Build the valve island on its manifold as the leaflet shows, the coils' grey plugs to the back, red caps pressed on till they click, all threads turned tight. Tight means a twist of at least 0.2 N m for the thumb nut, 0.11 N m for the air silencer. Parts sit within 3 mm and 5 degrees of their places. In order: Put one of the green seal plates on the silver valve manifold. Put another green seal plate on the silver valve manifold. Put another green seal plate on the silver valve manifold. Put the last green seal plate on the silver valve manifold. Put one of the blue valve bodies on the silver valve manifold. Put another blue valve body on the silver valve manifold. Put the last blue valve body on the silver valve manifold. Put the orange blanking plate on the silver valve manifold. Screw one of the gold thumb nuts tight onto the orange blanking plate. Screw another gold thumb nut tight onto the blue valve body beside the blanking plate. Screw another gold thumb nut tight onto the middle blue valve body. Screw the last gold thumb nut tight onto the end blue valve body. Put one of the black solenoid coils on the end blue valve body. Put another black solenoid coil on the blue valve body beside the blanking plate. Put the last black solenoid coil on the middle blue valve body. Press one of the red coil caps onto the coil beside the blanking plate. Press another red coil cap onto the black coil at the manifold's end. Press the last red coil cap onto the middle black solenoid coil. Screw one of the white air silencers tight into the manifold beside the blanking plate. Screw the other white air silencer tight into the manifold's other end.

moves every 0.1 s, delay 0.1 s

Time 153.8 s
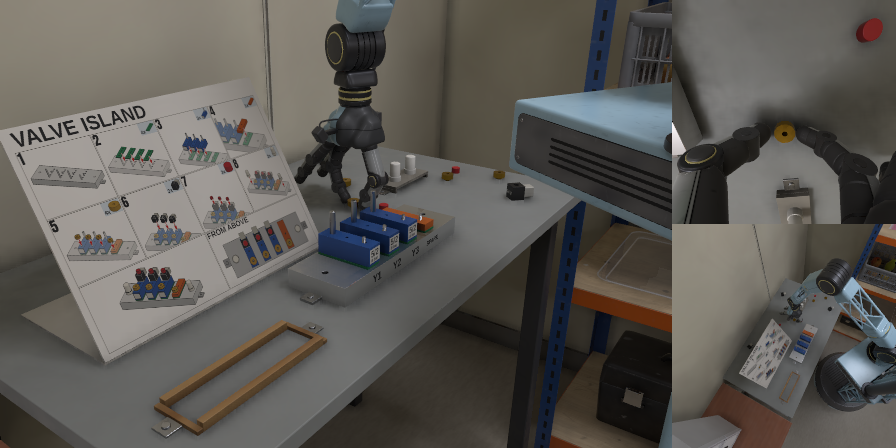C523 R513609537500600499432501573027t500473676i530625657m500524678r470625657e543438490

Rt500505500m500496500
Rt500505500m500495500
Rt500505500m500495500
Rt500502499m500499499
Rt500504498i500497503m500495498r500497502
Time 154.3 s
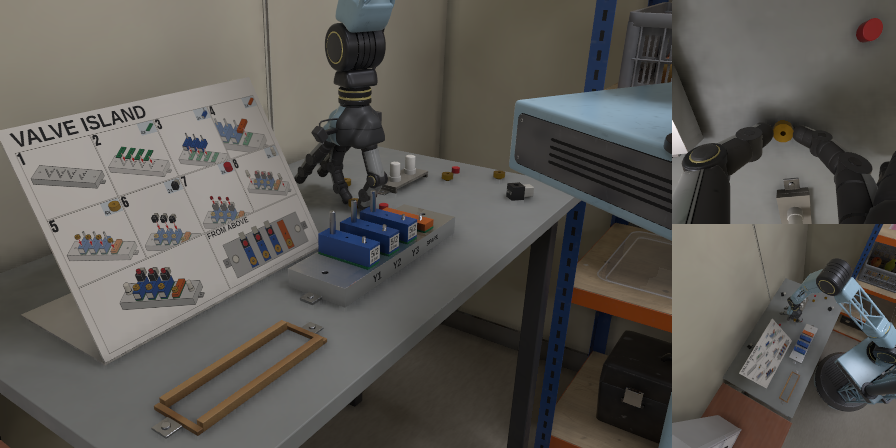C523 R513609537501600499432501573021t500475676i530625657m500520678r470625657e543438490

Rt500507497i500493506m500490496r500493506
Rt500509497i500493506m500489496r500493506
Rt500508498i500492506r500492506
Ri500492506r500492506
Ri500492506r500492506
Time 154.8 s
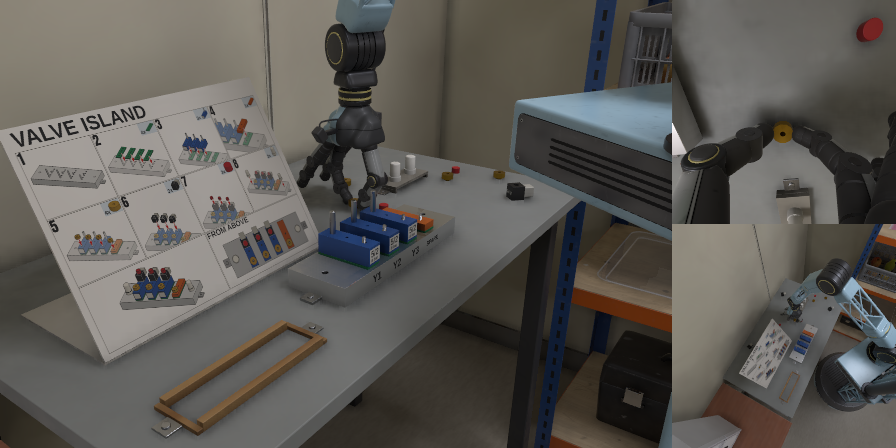C523 R513609537501600499432501573019t500476675i530615665m500519677r470614665e543438490

Ri500492505r500492505
Ri500492505r500492505
R500498500i500492505r500492505
R501490498i500492505r500492505
R506481491501498501500i500492504r500492504
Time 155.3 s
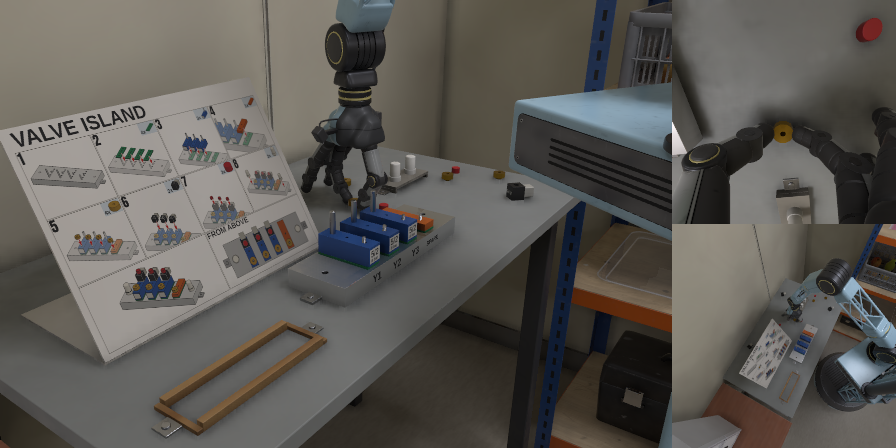C523 R513608536500600499432501573019t500477676i530603673m500519677r470603673e544437490

R513474479501495500500e511473481
R519475468500492500500e514470478
R522479461500491500500i500497501r500497501
R525484458500490499500
R527486456499490499500
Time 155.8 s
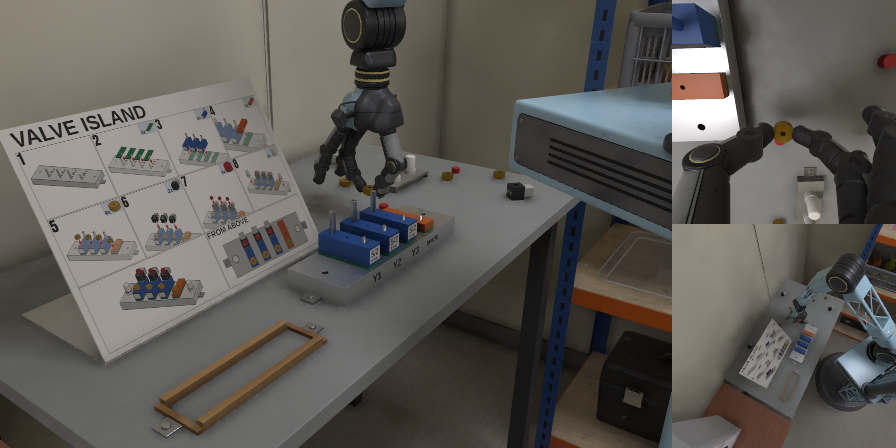C523 R522597521500600501423499564019t500477676i530596676m500519677r470595676e551423480

R526488455499490499500
R526488455499490499500
R526490456499490499500
R524493459499491499500
R520499467499493500500
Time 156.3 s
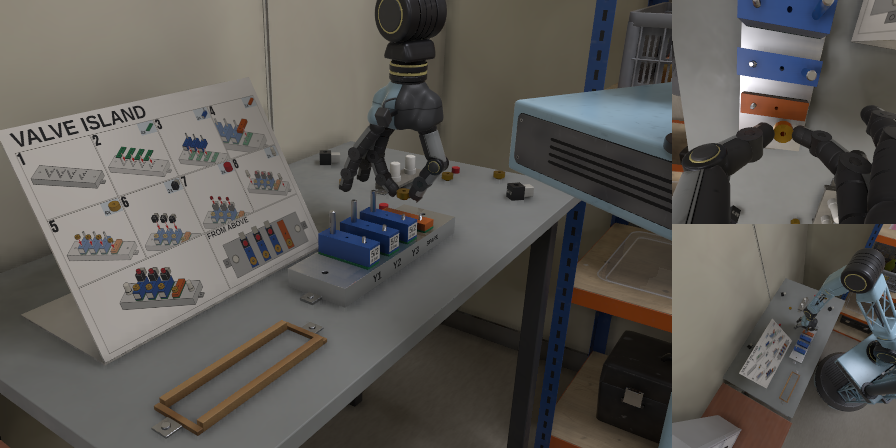C523 R535592499500600500413500550019t500477676i530595676m500519677r470595676e559413471

R513505478499495500500
R507508489
R502506496500499499500
hold
R500499500
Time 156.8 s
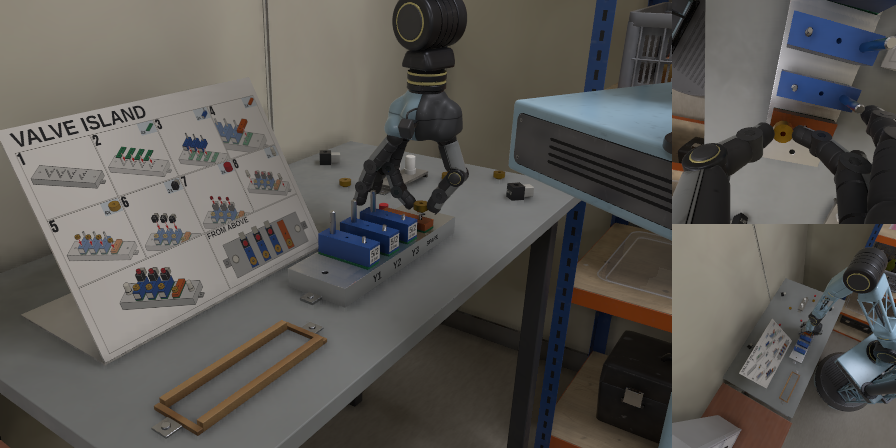C523 R539594493501600500411500546019t500477676i530595676m500519677r470595676e559413470

hold
hold
hold
R500501500499500500500
R500502501
R500504501
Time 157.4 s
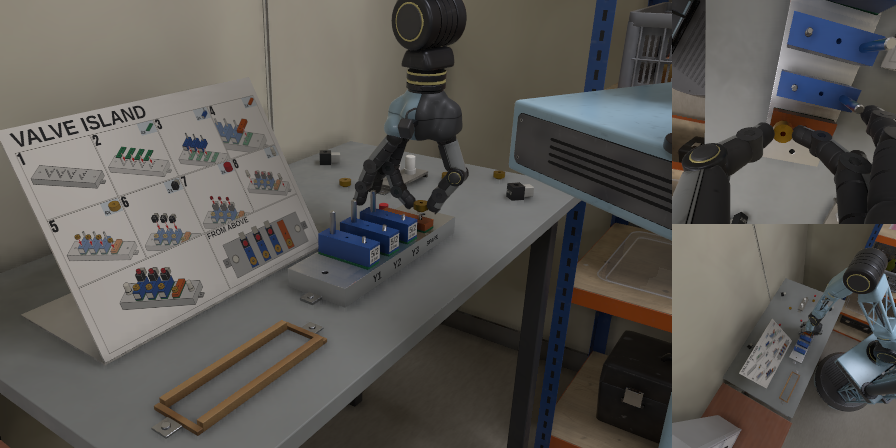C523 R539594493501600499411501546019t500477676i530595676m500519677r470595676e559413471

R500505500
R500506499
R500504500
R500503500
R500502500
